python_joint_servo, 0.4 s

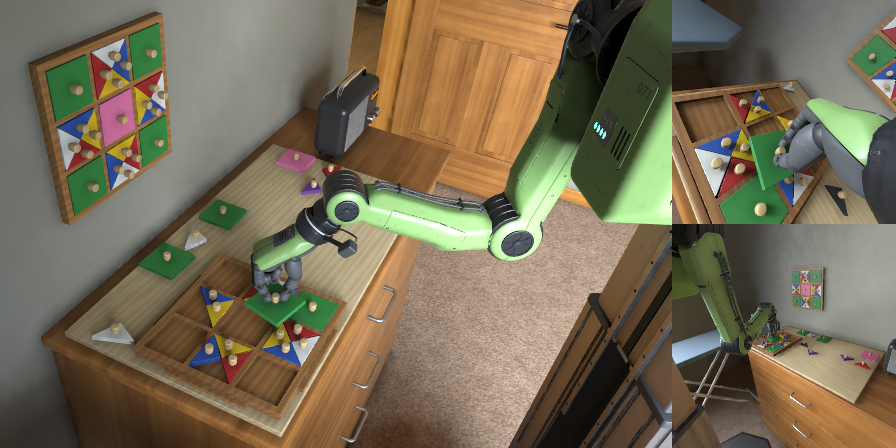R joints 4 -2 101 -69 -3, 504 -140 84, -3 0 -100, 100 4 -3, 3, tips 15 32 124, 16 58 126, 7 43 72, -10 40 64. Torso joints 877. Base. Camera 537 573 802, -13 -78 -61, -99 8 11
arm.servo_j([0.071, -0.031, 1.756, -1.209, -0.051])
arm.gripper.move(0.003)
arm.move_thumb(0.015, 0.032, 0.124)
arm.move_index(0.016, 0.058, 0.126)
arm.move_middle(0.007, 0.043, 0.072)
arm.move_ring(-0.010, 0.040, 0.064)
torso.move(0.877)
base.move(0.000, 0.000, 0.000)

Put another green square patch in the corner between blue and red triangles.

arm.servo_j([0.048, -0.078, 1.769, -1.177, -0.126])
arm.gripper.move(0.000)
arm.move_thumb(0.015, 0.035, 0.124)
arm.move_index(0.017, 0.055, 0.124)
